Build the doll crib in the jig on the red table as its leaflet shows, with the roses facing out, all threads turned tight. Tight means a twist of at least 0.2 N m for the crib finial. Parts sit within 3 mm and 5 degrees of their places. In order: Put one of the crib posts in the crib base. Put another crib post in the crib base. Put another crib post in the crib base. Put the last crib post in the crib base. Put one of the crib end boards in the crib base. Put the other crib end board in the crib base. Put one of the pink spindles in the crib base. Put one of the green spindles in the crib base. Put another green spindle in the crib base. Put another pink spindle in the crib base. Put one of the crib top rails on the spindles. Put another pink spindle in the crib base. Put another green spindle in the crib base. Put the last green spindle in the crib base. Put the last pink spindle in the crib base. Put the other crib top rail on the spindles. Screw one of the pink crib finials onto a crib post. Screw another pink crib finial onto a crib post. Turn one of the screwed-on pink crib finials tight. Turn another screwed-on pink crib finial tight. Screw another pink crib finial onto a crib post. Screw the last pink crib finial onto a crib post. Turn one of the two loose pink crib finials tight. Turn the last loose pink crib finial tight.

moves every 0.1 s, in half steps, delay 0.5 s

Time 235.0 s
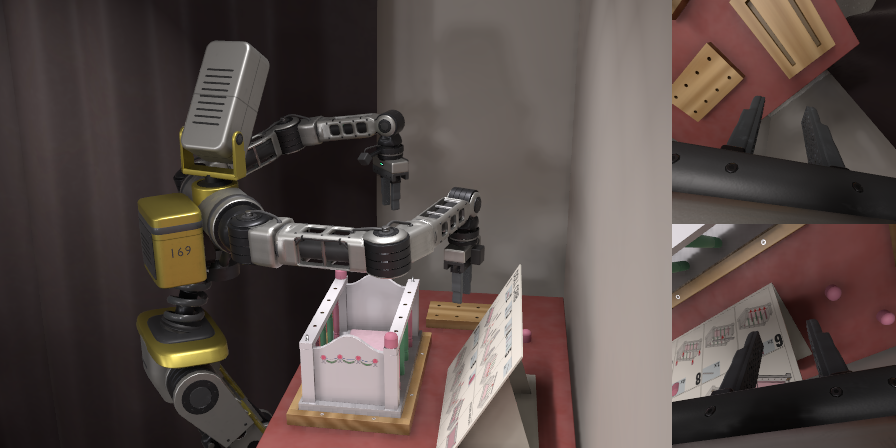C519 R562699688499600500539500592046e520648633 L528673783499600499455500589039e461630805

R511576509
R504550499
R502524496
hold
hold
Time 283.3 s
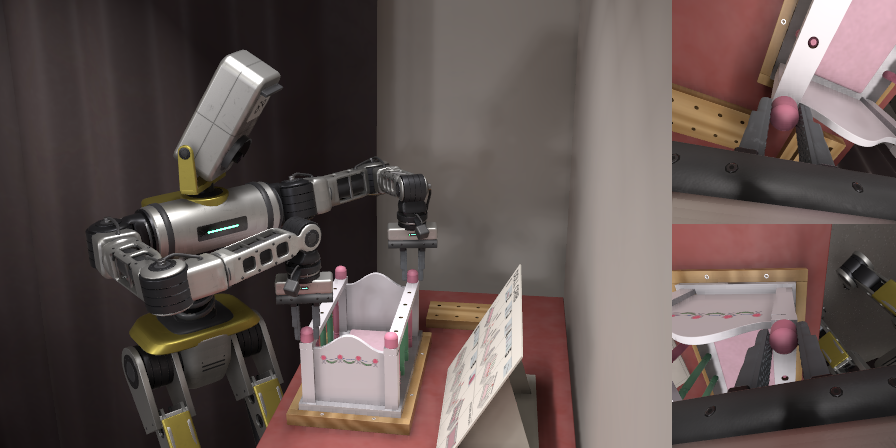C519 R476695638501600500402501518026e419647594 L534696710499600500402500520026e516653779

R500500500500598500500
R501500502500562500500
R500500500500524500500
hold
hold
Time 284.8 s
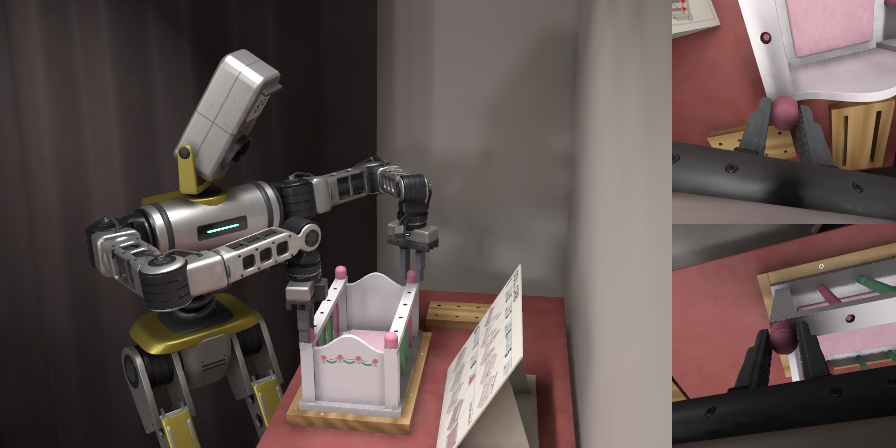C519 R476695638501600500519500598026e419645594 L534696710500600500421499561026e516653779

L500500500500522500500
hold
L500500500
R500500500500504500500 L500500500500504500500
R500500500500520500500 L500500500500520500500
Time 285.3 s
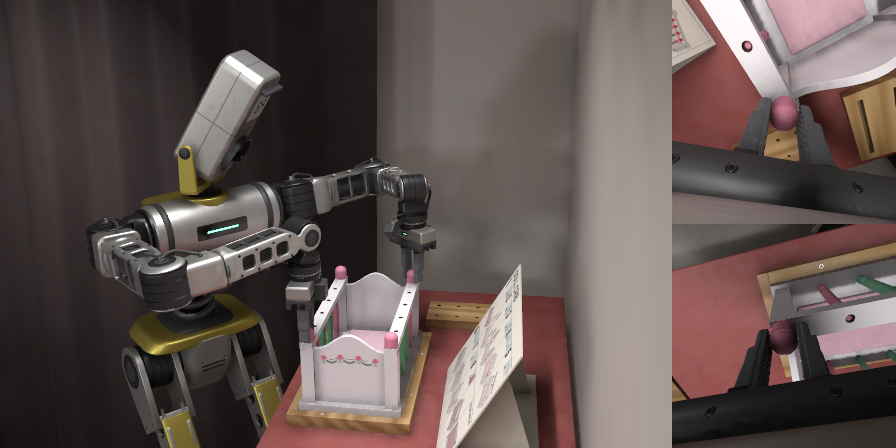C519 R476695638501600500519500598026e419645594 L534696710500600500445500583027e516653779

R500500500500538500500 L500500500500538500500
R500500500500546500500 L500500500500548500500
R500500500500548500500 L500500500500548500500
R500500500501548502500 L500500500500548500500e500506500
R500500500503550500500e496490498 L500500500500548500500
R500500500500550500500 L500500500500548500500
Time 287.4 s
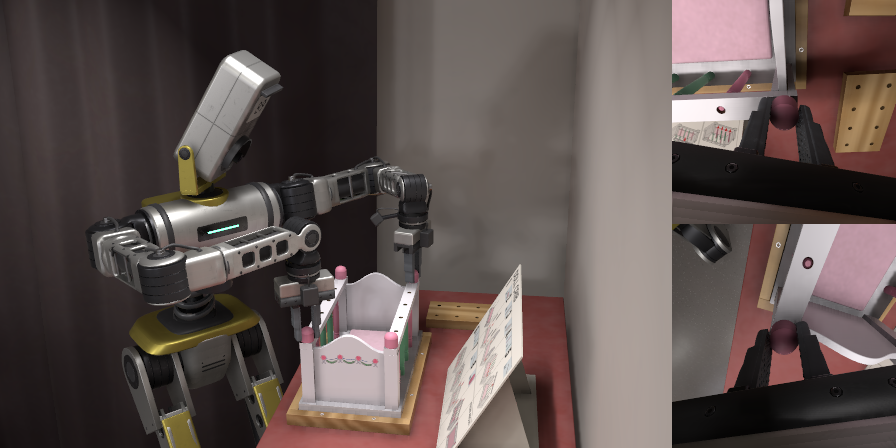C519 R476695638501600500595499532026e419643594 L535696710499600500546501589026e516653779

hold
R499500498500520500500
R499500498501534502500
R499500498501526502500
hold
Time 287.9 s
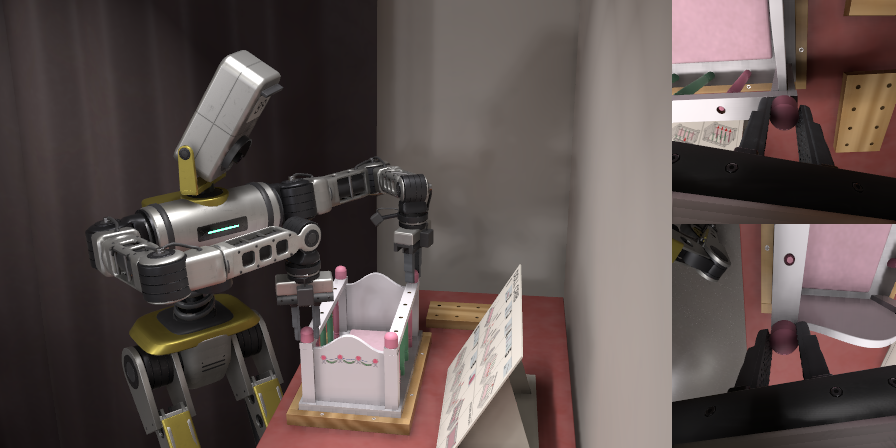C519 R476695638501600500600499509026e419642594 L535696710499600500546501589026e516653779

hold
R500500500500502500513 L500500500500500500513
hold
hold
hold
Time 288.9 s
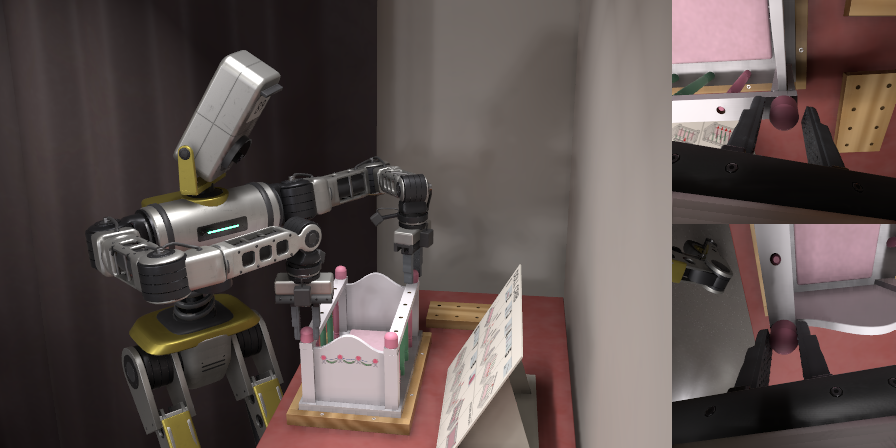C519 R476695638500600501600500493026e419642594 L535696710499600500546501589039e516653779

R500484500 L500484500
R497466497 L498464504e503508497
R485442479 L495442525e491506508
R471426459 L491428549e474496522
R458426444 L484426568e456482534
R456434438 L484436574e444480542
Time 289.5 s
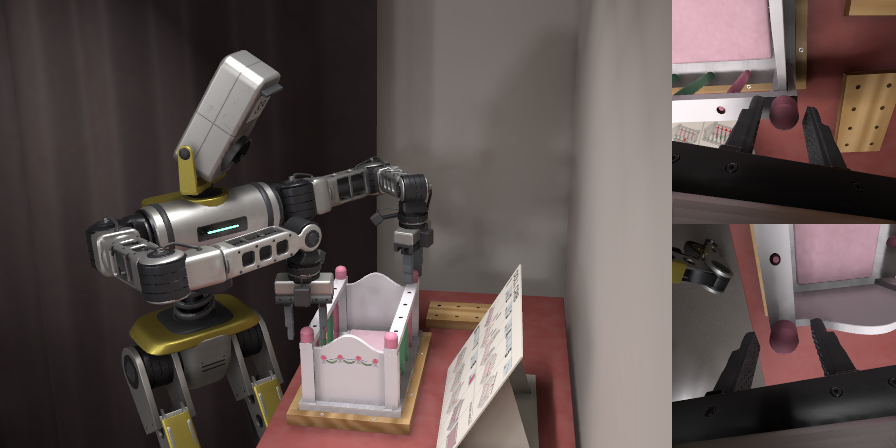C519 R476695638500600501600500492060e419641594 L534695710499600500546501589060e516653779

R465452449 L487454563e449480535
R476472465 L492472543e464480522
R489488483 L497486521e482488513
Le493492501
hold
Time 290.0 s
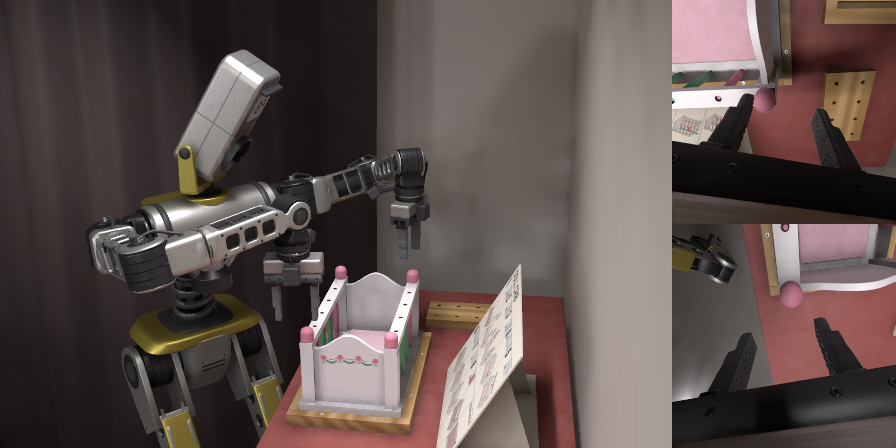C519 R470678628501600501600499492060e408633589 L532678721500600499546501589060e507651785

hold
R500500500
hold
hold
hold
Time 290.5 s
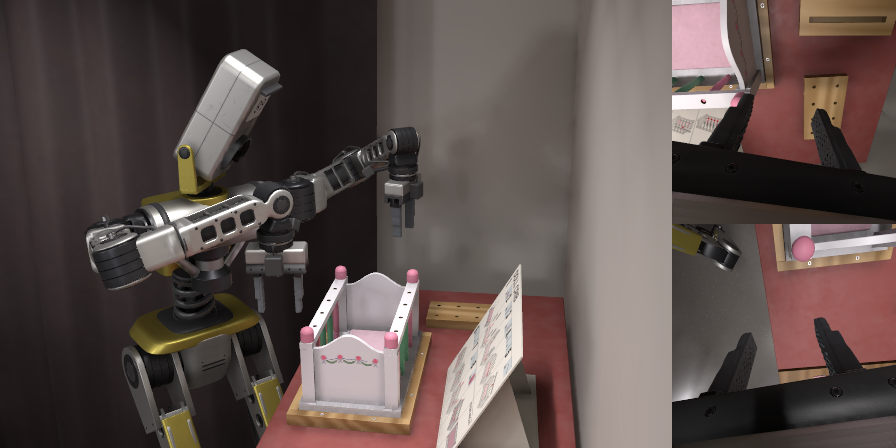C519 R465673622501600501600500492060e403632588 L531673729499600500546501589060e502649788

hold
hold
hold
hold
hold
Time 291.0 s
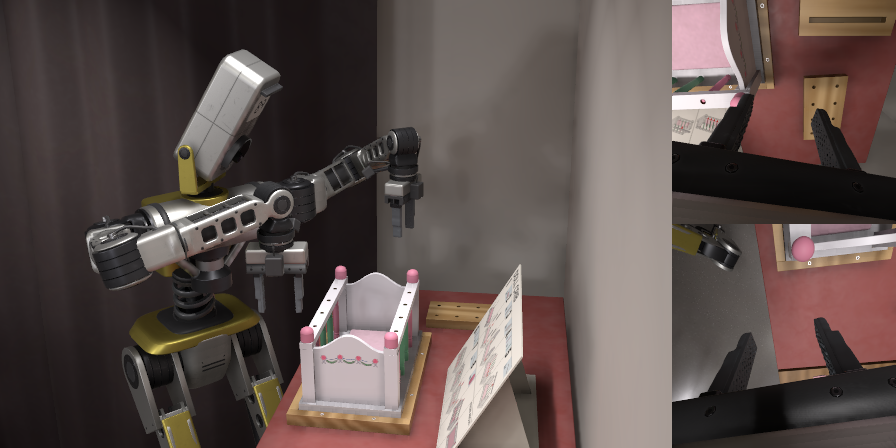C519 R465673622500600501600500492060e403632588 L531673729499600500546501589060e502649788

hold
hold
hold
hold
hold
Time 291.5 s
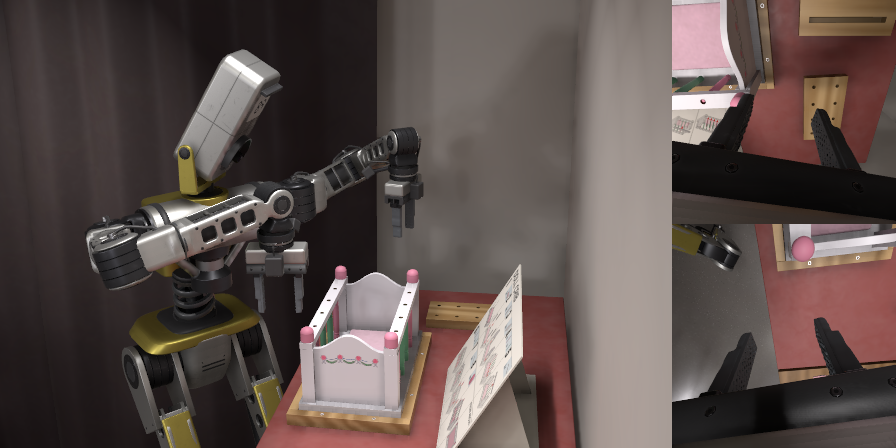C519 R465673622500600501600500492060e403632588 L531673729499600500546501589060e502649788

done
